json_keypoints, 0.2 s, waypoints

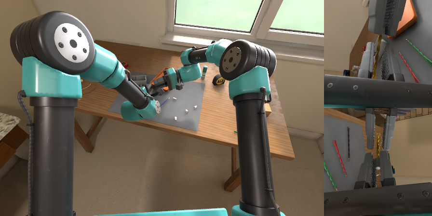R 679 -9 155, -18 96 -24, 4 25 97, 11. L 657 35 148, 93 -30 -22, -30 -27 -91, 16. Camera 48 -4 696, 66 -3 -75, -5 -100 0
{"right": {"points": [700.3, -123.6, 182.8, 678.5, -12.7, 139.6, 679.8, -5.1, 169.5]}, "left": {"points": [545.0, 70.4, 174.3, 651.1, 29.6, 131.6, 662.0, 39.5, 164.9]}}

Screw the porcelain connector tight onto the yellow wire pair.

{"right": {"points": [700.3, -123.9, 182.4, 683.1, -10.6, 145.5, 675.3, -7.6, 163.7]}, "left": {"points": [549.3, 75.1, 184.9, 650.1, 31.0, 133.7, 664.2, 41.0, 165.7]}}
